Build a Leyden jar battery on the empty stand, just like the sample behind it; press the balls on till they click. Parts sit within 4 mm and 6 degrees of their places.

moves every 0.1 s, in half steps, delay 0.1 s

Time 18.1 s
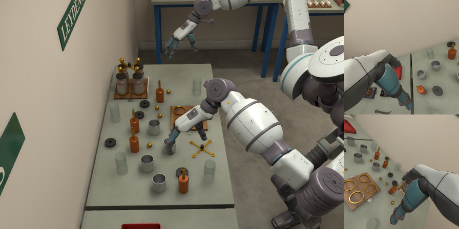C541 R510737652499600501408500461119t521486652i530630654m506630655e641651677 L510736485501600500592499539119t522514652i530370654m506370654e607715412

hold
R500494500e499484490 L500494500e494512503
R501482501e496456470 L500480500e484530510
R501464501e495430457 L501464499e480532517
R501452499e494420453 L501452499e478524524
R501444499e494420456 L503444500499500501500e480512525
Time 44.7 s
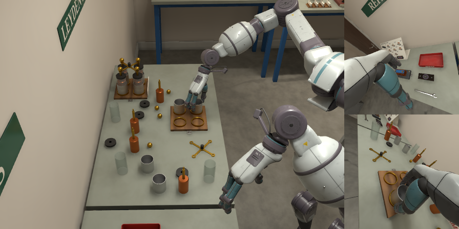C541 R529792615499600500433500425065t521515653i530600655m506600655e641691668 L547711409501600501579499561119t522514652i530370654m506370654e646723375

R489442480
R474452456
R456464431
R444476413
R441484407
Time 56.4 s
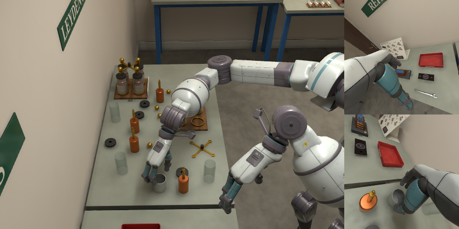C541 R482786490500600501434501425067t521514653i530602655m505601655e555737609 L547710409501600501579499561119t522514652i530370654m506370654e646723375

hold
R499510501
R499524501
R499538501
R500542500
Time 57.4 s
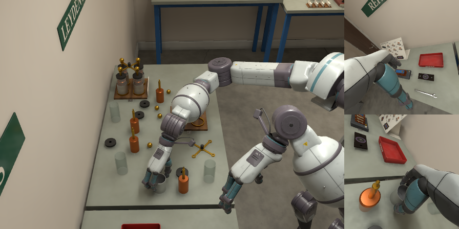C541 R482796490500600500434500425067t521514653i530602655m505601655e556740609 L547710409501600501579499561119t522514652i530370654m506370654e646723375

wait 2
R500500500t500501500m500499500
R500500500499502501500t500504500i500496500m500496500
Rt500508500i500493500m500492500
R499500499t500510500i500490500m500494500
R499500499t500504500i500495500m500494500
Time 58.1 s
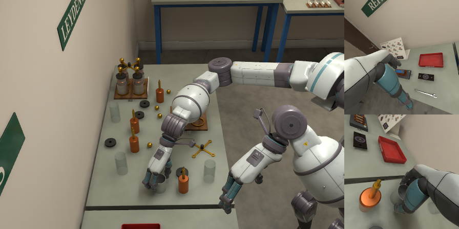C541 R482796490499600500433499426060t521518653i530598655m505597655e556740609 L547710409501600501579499561119t522514652i530370654m506370654e646723375

Rt500498500i500495500m500499500
Rt500503499i500498499m501498499
Rt501511499i500494499m501496499
Rt501518497i499491498m500494498
R500498500t501518497i499490498
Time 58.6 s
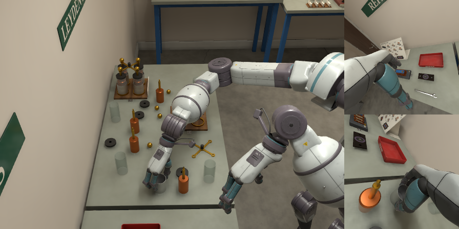C541 R482796490499600500433499426051t521522653i530593654m506593655e556740609 L547710409501600501579499561119t522514652i530370654m506370654e646723375

R501492501t501518497i499488498m500492498
R503478506
R507464516
R519456543
R533458571e533446569
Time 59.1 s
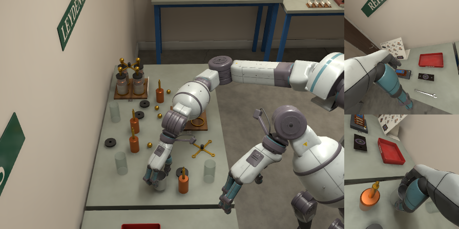C541 R483792492499600500433499426050t521523653i530592654m505593654e556739611 L547711409501600501579499561119t522514652i530370654m506370654e646723375

R543462591
R548470599
R548480601
R546484600
R548486601
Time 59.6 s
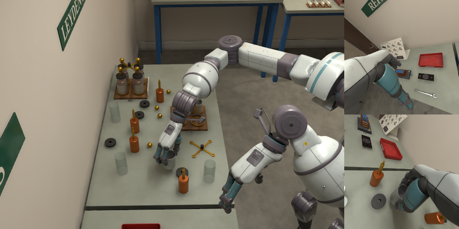C541 R493784516498600500433498426050t521523653i530592654m505593654e568723631 L547710409501600501579499561119t522514652i530370654m506370654e646723375

R548488601500500497500
R547492604
R547494604e580414554
R547494604e583418548
R548496601e583420540
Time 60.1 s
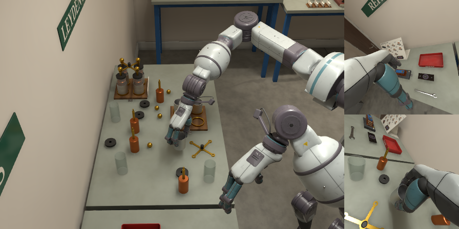C541 R505781541498600500433499425050t521522653i530592654m505592654e587700648 L547710409501600501579499561119t522514652i530370654m506370654e646723375

R547500604e583420531
R548502601e582432527
R546500603e583444526
R548504601e583460526
R546508603
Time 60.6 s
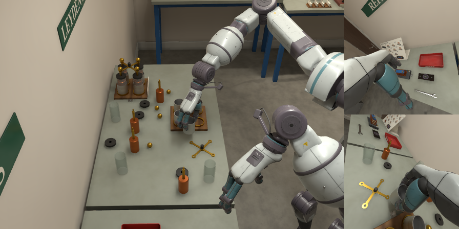C541 R517781568498600500433499425050t521522653i530592654m505592654e608682657 L547710409501600501579499561119t522514652i530370654m506370654e646723375

R546510600
R541516591
R535522577
R523526550
R511524526
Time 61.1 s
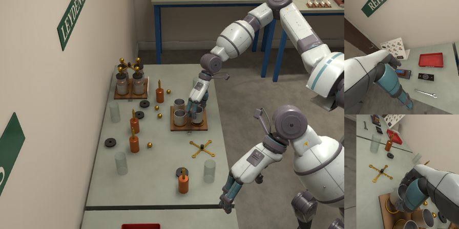C541 R528785590499600499433499426050t521522653i530592654m505592654e628679663 L547710409501600501579499561119t522514652i530370654m506370654e646723375

R501518507
R500510500
hold
hold
R500498500
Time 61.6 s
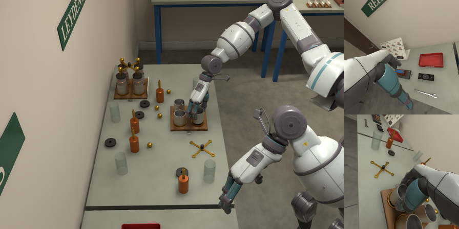C541 R529789592499600500433499426050t521522653i530592654m505592654e629680663 L547711409501600501579499561119t522514652i530370654m506370654e646723375

hold
hold
R500504500
R501508499501500499500
R501512499
R500514500
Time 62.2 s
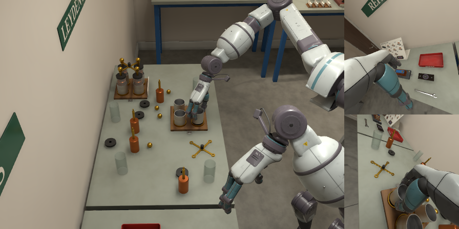C541 R529790592500600500433500426050t521522653i530592654m505592654e629680663 L547710409501600501579499561119t522514652i530370654m506370654e646723375

R500514500
R500512500t500514498i500492499m500495499
R501508501t500505500i500497500m500498500
R501504501t500499500i500501500m500501500
R500502500
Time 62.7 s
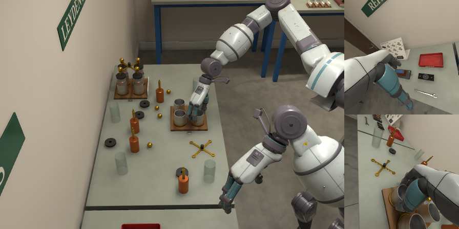C541 R529793592500600500433500425051t521522653i530593654m505593655e627681663 L547710409501600501579499561119t522514652i530370654m506370654e646723375

Ri500501500m500501500
Rt500499500i500501500m500501500
R500500500t500498500i500503500m500503500
Rt500494500i500506500m500506500
hold
Rt500497500m501503500
hold
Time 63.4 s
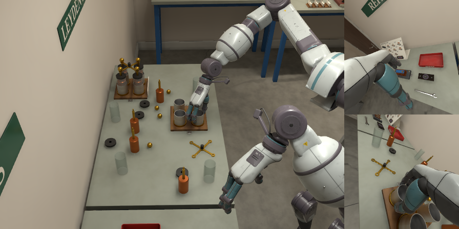C541 R529793592500600500433500425063t521516653i530599654m505599655e627681663 L547710409501600501579499561119t522514652i530370654m506370654e646723375

R500488500
R500466500t500501500
R501446507t500502500i500499500m500499500
R501436518
R502436542500498500500
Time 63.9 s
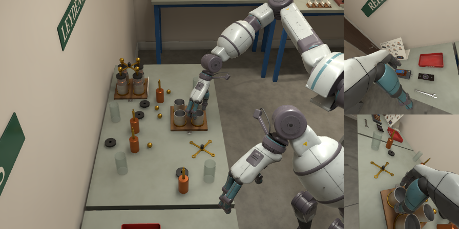C541 R529785593500600500433500425063t521516653i530600654m506600655e630679663 L547711409501600501579499561119t522514652i530370654m506370654e646723375

R501446571
R504460593500496500500
R504472602500496500500
R504480605500496500500
R502486606500496500500
